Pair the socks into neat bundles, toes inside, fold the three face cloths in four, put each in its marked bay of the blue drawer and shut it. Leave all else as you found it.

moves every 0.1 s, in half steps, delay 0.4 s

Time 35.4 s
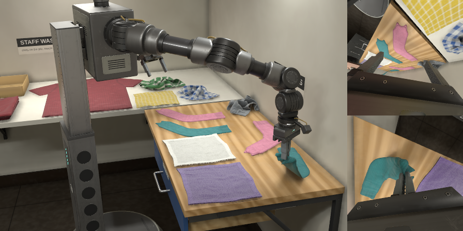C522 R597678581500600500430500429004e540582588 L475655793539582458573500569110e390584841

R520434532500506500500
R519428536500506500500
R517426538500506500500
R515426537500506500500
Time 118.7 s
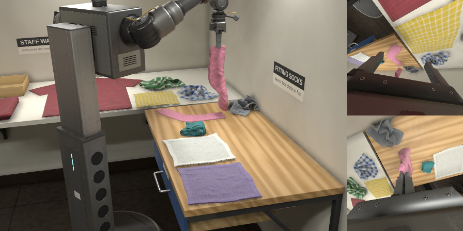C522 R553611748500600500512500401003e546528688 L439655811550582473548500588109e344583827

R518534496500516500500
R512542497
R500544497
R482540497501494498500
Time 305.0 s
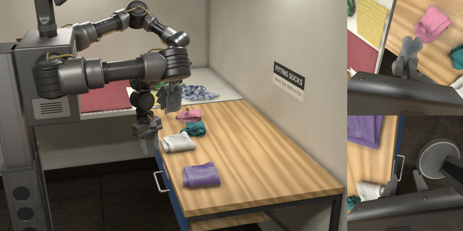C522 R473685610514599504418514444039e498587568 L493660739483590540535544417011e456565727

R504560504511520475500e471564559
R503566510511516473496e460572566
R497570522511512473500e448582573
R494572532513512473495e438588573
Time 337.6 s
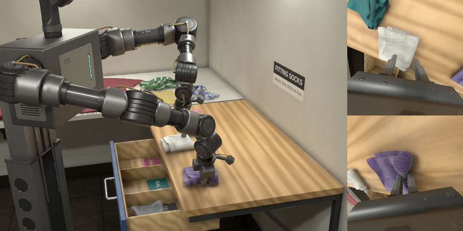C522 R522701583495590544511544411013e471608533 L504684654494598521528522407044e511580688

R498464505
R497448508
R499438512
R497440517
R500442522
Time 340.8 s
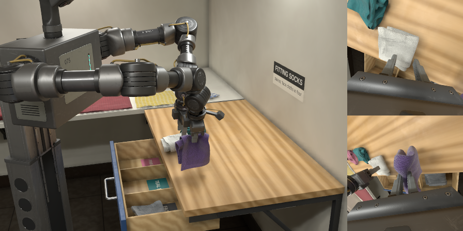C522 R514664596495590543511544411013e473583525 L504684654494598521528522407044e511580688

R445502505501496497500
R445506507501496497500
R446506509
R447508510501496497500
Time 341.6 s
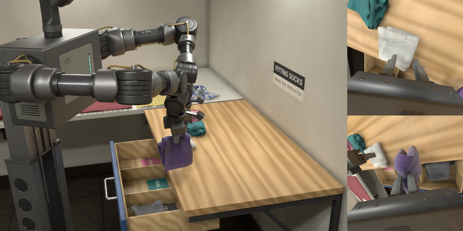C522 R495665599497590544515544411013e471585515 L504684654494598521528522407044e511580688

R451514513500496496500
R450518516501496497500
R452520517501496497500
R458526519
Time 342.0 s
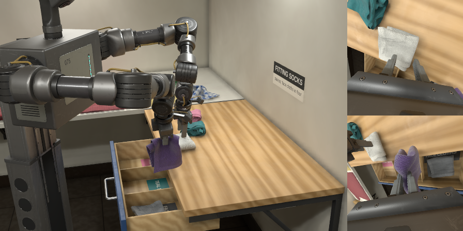C522 R484668601498590544519544412013e470587513 L504683654494598521528522407044e511579688

R461530519
R463536520
R467540519
R470544517
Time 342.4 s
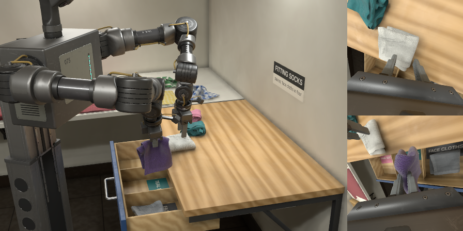C522 R475672604499590545522544413012e471591515 L504684654494598521528522407044e511580688

R476544514
R480548510
R485550505
R492552493
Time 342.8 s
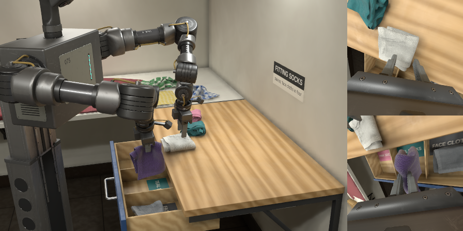C522 R468680608498590545522544413012e471599519 L504684654494598521528522407044e511580688

R501550484
R503548474
R506544471e488526479
R509542464499500498500e489518477
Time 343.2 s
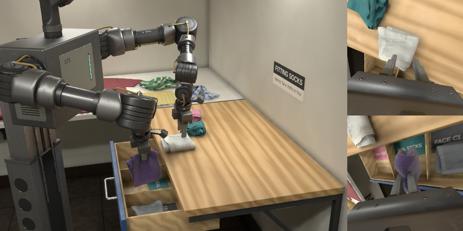C522 R465690609499590544522544413012e470608520 L504684654494598521528522407044e511580688

R510538462497500499500
R510532457495500498500
R508528454495500498500
R509526451493502499500
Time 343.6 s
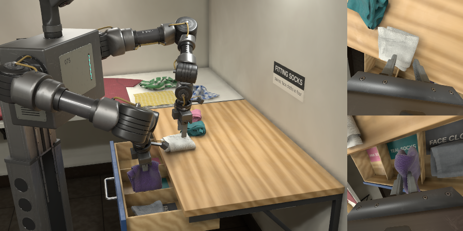C522 R466700604499590544522543413012e467613516 L504684654494598521528522407044e511580688

R509526451493502499500
R509524451492500497500
R509526451490500498500
R509528451487502497500
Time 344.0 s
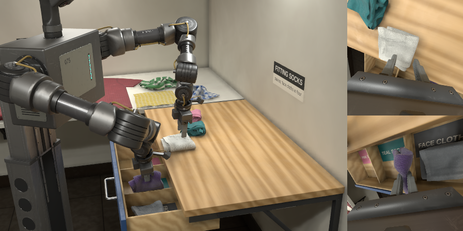C522 R468706594500591541522540411012e465615510 L504684654494598521528522407044e511580688

R509532451485502496500
R510532453485500496500
R510534453485500496500
R509534455485502496500
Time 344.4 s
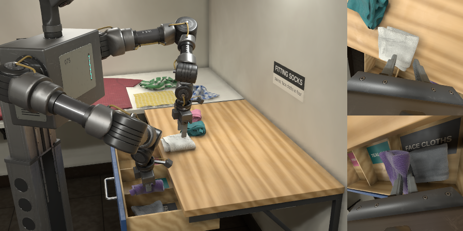C522 R470712583502594534522533408012e463616506 L504684654494598521528522407044e511580688

R508534458485502496500
R506526468487502497500
R505516479491500500500
R502508490496500500500
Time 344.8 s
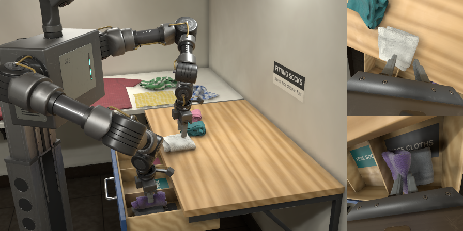C522 R472718575504597525522524405012e463617506 L504684654494598521528522407044e511580688

Re504494503
hold
hold
hold
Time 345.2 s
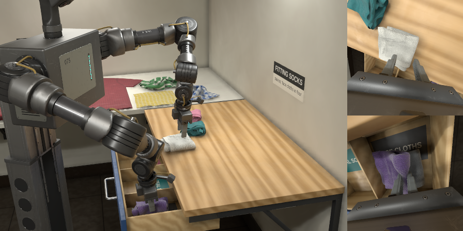C522 R473722570505598519522517404012e463618507 L504684654494598521528522407044e511580688

hold
R501500493495502498514
R503502487487502497526
R503502487483502497500
R503502487483500497515
R502500486483500497500
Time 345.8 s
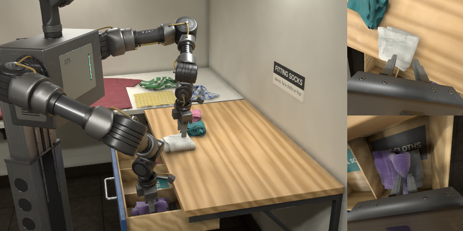C522 R473722570505598518521517404012e463617508 L504684654494598521528522407044e511580688

R502500486485502496500
R502500490
hold
hold
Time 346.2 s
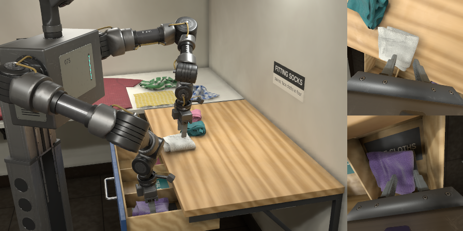C522 R474723567507599508521506402050e465616513 L504684654494598521528522407044e511580688

hold
R500486500
R500470500
R500440500
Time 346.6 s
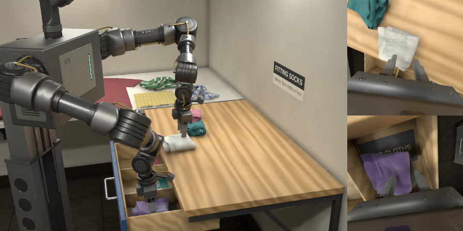C522 R474723566508600502520501402050e466616515 L504684654494598521528522407044e511580688

R499418498
R500406487
R497410472501500502500e503424461
R498414456503500501500e493422445
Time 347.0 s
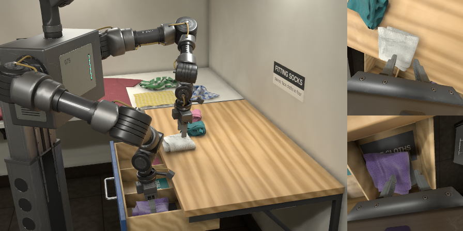C522 R474715566509600502520501402050e467612514 L504684654494598521528522407044e511580688

R496422446505500502500
R497440448506510504500
R497458457506520504500
R497470466506528504500
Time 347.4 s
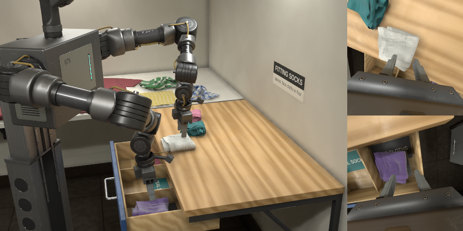C522 R474698561509600503520502402050e467597506 L504684655494598521528522407044e511580688

R497474470507532505500
R495478471507534505500
R495478471507534505500
R496478469507534505500
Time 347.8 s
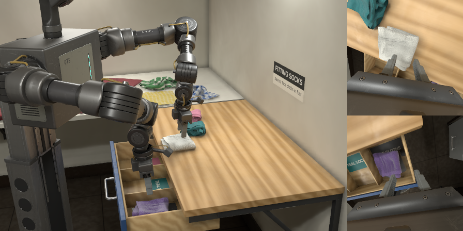C522 R473688551507599507505507400050e462589494 L504684654494598521528522407044e511580688

R496478469507534505500
R496480469507534505500 L500506500
R494482470507534505500 L499516498500500500503
R496484469507534505500e470488466 L498530496
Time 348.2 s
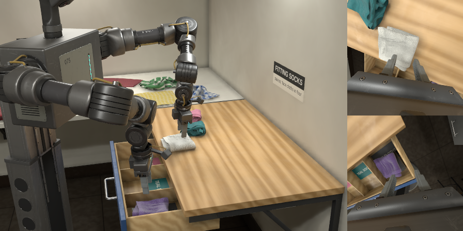C522 R472683545506599511481512403050e457586485 L504684654494598521528522407044e511580688

R495484467507534505500e469486464 L498542496
R495486467507534505500 L499548498
R494488465507534505500 L499550498497500499500
R491496464507534505500 L497554499e498552501
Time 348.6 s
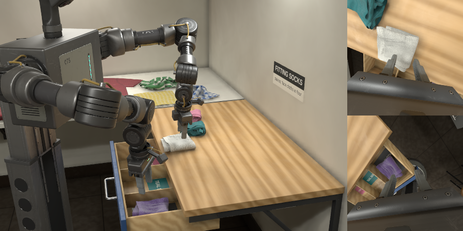C522 R472680539505599514461515409050e451584477 L504687654494598521528522407047e511582687

R493494468506532504500 L500546500e495552509
R495496476504524503500 L500534500e495544504
R497498484504516503500 L500522500e497526499
R498500492501508502500 L500512500
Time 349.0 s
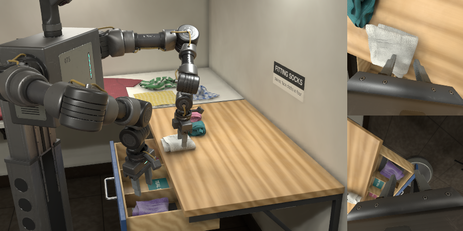C522 R470678532505598518439518422050e443584469 L504697654494598520528521406047e512590686

hold
R502500499500500500500
hold
hold
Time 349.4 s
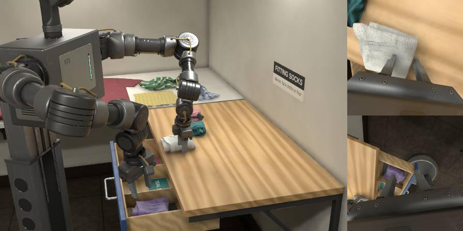C522 R469677528506598520430518431050e439584466 L504702653494598520528521406047e511596686

L500502504503500501494
L499502507507500501488
L498502510510500502500
L498502505511500504494
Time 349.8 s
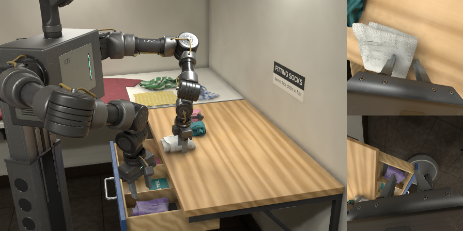C522 R470677528506598520430519432050e439584466 L504702653494598520528521406047e511596686

L497502508511500504500
L497502508512500505494
L498502510516500505500
L498502510518500505492
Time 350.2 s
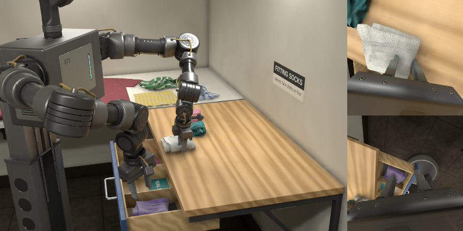C522 R470677528506598520430518431050e439584466 L503702655492596526528527408030e512596683

L497500508518500505500
L497500508513500505492
L497500508508500503500
hold
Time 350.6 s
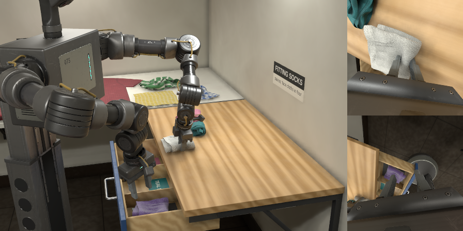C522 R470677528506598520430518431050e439584466 L503702656489593536526537411019e513597676

L498500505
L499500503500500500493
L499500503502500499493
L499500503502500499494
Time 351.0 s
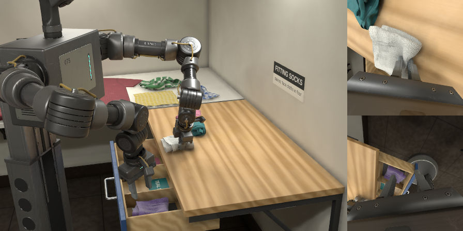C522 R470677528506598520430518431050e439584466 L503701657488590541526543414014e513598672

L499500503501500502494
L498502501501500502495
L498502501500500500495
L498502501500500500495
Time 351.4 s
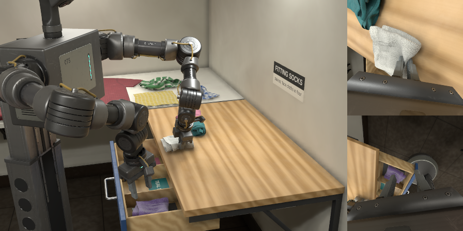C522 R470677528506598520430518431050e439584466 L503701657488590542526544414010e513598672

hold
hold
L499494503
L499482503
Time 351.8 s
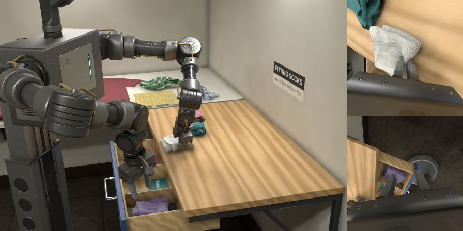C522 R470677528506598520430518431050e439584466 L502701657488590542526544414010e513598672

L498464505e504460503
L499450507e504442500
L496440511e504438507
L495440512e500448518
L492442515e498442519
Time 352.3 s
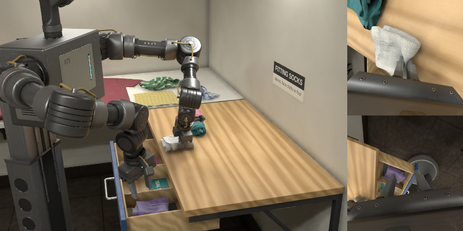C522 R470677528506598520430518431050e439584466 L502699658487590542526544414009e514595673

L492444520e495438513
L491444522e493440517
L489442519
L486444513
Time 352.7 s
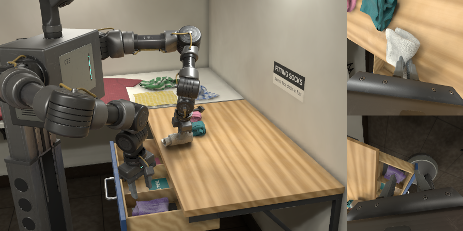C522 R470677528506598520430518431050e439584466 L502688660488590542526543414009e514583675

L484444503
L477448498
L471452492e492452493
L473464491e493454481
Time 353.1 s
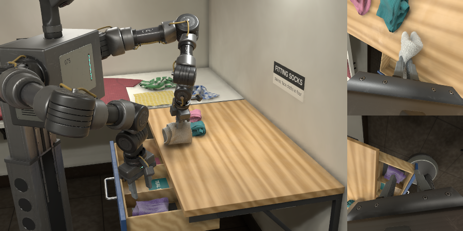C522 R470677528506598520430518431050e439584466 L500676664488590542526543414009e512572680

L481478494e495466480
L492490497
hold
hold
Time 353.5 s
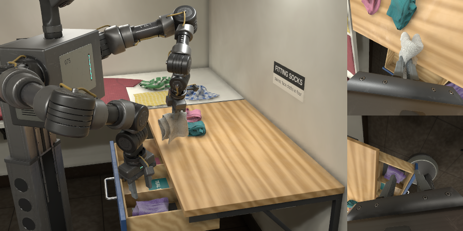C522 R470677528506598520430518431050e439584466 L495666663488590542526543414009e510563679

L500500500
hold
hold
hold
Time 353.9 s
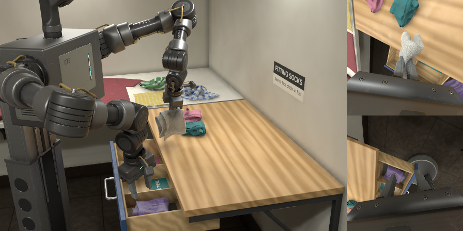C522 R470677528506598520430518431050e439584466 L493664663487590542526544414009e510561678

hold
hold
hold
hold
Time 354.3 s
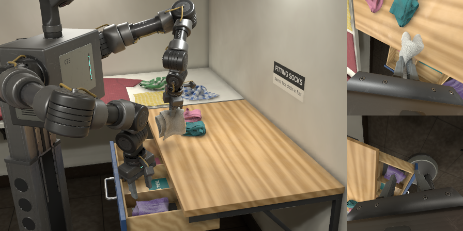C522 R470677528506598520430518431050e439584466 L493664662487590542526544414009e510561678

hold
hold
hold
hold
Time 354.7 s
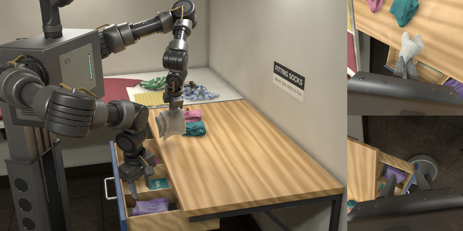C522 R470677528506598520430518431050e439584466 L493664662487590542526544414009e510561678

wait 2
L494500496
L486500489
L475502477501504497500
L466504468
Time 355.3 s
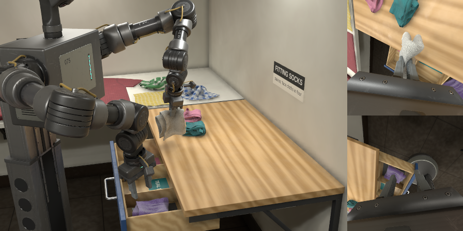C522 R470677528506598520430518431050e439584466 L493664662487590542526544414009e510561678

L461506461503504496500
L461508461501504497500
L461510461500504496500
L464512462500504496500
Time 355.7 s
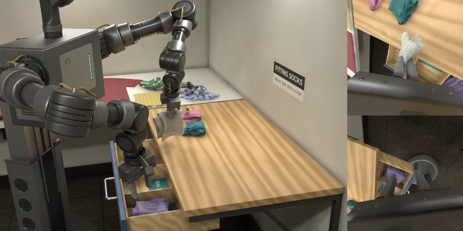C522 R470677528506598520430518431050e439584466 L489664659489590542525544414009e511562672

L465514461501504497500e498512423
L468516458501504497500e496514424
L470516457501504497500
L470518457500506496500
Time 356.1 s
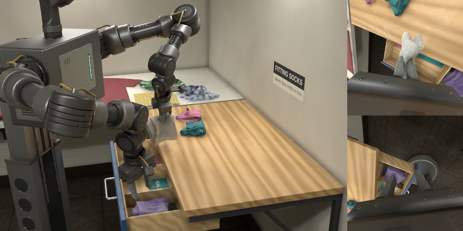C522 R470677528506598520430518431050e439584466 L481666651493590543524543413009e512565659

L473518458
L473520458501504497500
L474522457
L476526456
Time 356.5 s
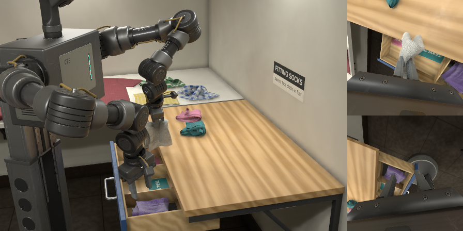C522 R470677528506598520430518431050e439584466 L475670642497590544522543413009e511568643

L477528458
L480530459
L481532458
L486532458
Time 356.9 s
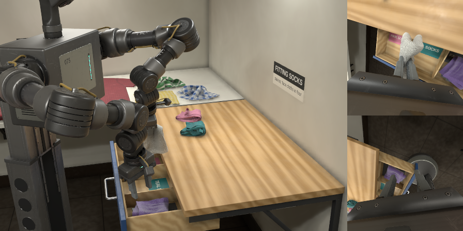C522 R470677528506598520430518431050e439584466 L470674633499590544522544413009e508574631

L489534459
L493536459
L498538459
L500538460
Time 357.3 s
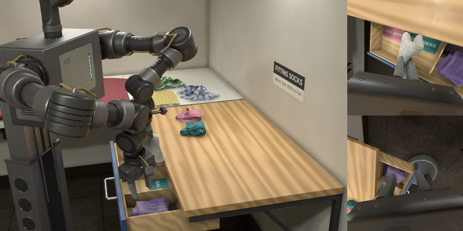C522 R470677528506598520430518431050e439584466 L466681624499590544522544413009e505581622

L506538462e482522469
L506540463e483524475
L508538462
L510536462
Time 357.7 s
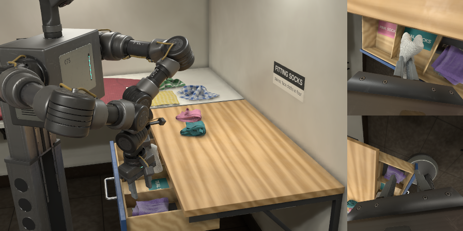C522 R470677528506598520430518431050e439584466 L465688616499590544522544413009e502588615

L510532457
L510528453497500499500
L509522451
R498500501 L510518448497500499500
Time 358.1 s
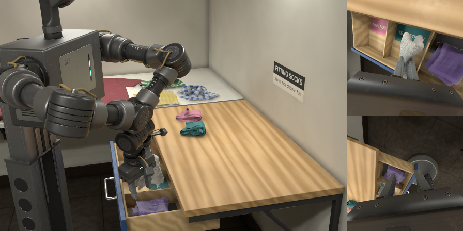C522 R470677528506598520430518431050e439584466 L467697607499590544521544413009e498593610

L511516446496500500500
L512516447495502498500
L512516447492502497500
L511516446490502498500
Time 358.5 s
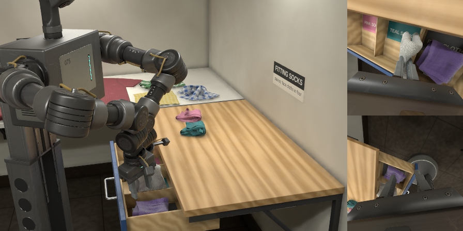C522 R470677528506598520430518431050e439584466 L469701598499590543522543412009e494597605

L510518444487502497500e488520493
L511520446486502498500e490524494
L510524448485502496500e490524494
L510528448482502495500e494526501
